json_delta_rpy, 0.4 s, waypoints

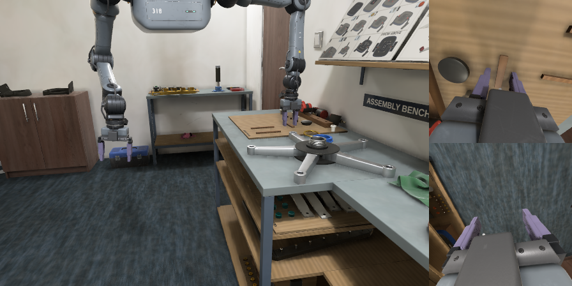R 172 -295 -11, 4 -11 -99, -21 -97 10, 94. L 79 556 22, 0 0 -100, -17 -99 0, 44. Base. Camera 1268 -228 363, -91 29 -30, 31 95 -3

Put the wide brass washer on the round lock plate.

{"right": {"position": {"x": -0.1, "y": 0.0, "z": 0.2}}, "left": {"position": {"x": -0.4, "y": 0.5, "z": 0.0}, "rotation": {"roll": 0.1, "pitch": 0.0, "yaw": 0.0}, "grip": 0.06}}
